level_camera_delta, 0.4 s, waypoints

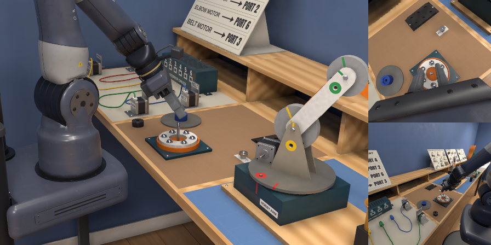R 3 473 1245, 56 82 3, 7 -1 -100, 29. Camera 573, 1 38 93, 100 -3 0

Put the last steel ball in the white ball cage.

R499547503500498501553
